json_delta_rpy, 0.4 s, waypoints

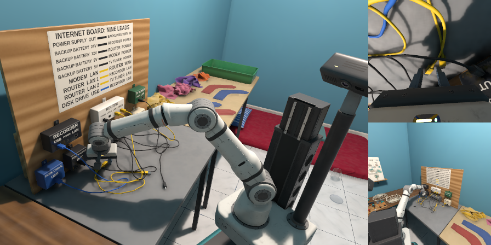R 495 -487 779, -21 -38 -90, 87 -49 0, 34. Base. Camera 833 341 1457, -61 -64 -47, -76 64 10

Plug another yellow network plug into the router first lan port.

{"arm": {"position": {"x": -1.6, "y": -1.4, "z": -3.2}, "rotation": {"roll": -0.1, "pitch": 0.0, "yaw": 0.0}, "grip": 0.00}}
